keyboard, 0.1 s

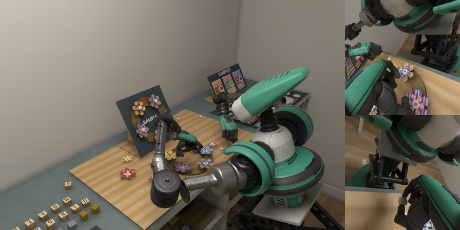R 276 767 1216, 0 100 0, 31 0 -95, 7, tips 17 30 106, 18 61 108, 6 44 71, -10 41 62, -21 39 57. L 58 732 1040, 2 100 1, -96 2 -29, 29, tips 16 -17 107, 16 -77 107, 7 -44 74, -10 -40 66, -21 -40 59. Base. Camera 829, -1 45 89, 100 2 0

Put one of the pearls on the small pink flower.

R> a18 s13 x1 L> a15 s6 q4
